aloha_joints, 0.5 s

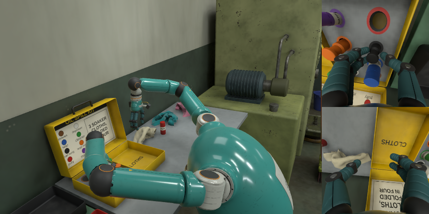R joints 122 91 -70 103 111 -105 -35, 463 -328 1043, 0 0 -100, 21 98 0, 67, tips 0 -43 146, 12 41 147, -12 41 147. L joints 125 48 -84 88 -74 77 135, 548 20 928, 5 -17 -98, 36 92 -14, 22, tips 0 20 146, 12 -21 147, -12 -17 147. Torso joints 383. Base. Camera 86 903 1643, 18 -91 -37, -98 -17 -6
[2.184, 0.846, -1.469, 1.538, -1.298, 1.344, 2.351, 0.17, 0.000, 0.020, 0.146, 0.012, -0.021, 0.147, -0.012, -0.017, 0.147, 2.137, 1.596, -1.221, 1.799, 1.942, -1.840, -0.608, 0.53, 0.000, -0.043, 0.146, 0.012, 0.041, 0.147, -0.012, 0.041, 0.147, 0.383, 0.000, 0.000, 0.000]

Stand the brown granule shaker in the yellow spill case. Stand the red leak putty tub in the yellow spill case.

[2.187, 0.847, -1.467, 1.536, -1.295, 1.349, 2.350, 0.32, 0.000, 0.029, 0.146, 0.012, -0.028, 0.147, -0.012, -0.029, 0.147, 2.138, 1.589, -1.221, 1.799, 1.942, -1.840, -0.598, 0.53, 0.000, -0.043, 0.146, 0.012, 0.042, 0.147, -0.012, 0.041, 0.147, 0.383, 0.000, 0.000, 0.000]
